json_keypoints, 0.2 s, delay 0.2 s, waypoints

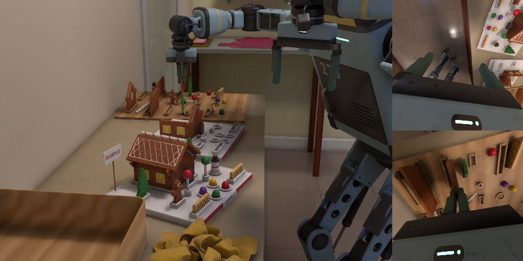R 420 -555 83, 0 0 -100, -90 43 0, 7. L 401 271 265, 0 0 -100, 64 -77 0, 110. Base. Camera 920 1105 501, -30 -89 -34, -95 32 -1
{"right": {"points": [420.4, -554.6, 202.7, 432.0, -560.4, 82.6, 407.8, -548.8, 82.7]}, "left": {"points": [400.6, 271.6, 384.9, 442.4, 221.4, 265.1, 359.3, 321.4, 264.7]}, "base": [0.0, 0.0, 0.000]}

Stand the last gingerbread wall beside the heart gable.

{"right": {"points": [432.8, -516.6, 252.7, 446.7, -516.1, 132.7, 418.8, -517.3, 132.7]}, "left": {"points": [401.6, 271.8, 384.9, 442.2, 221.3, 264.8, 359.5, 321.6, 265.0]}, "base": [-0.2, 0.2, 0.000]}
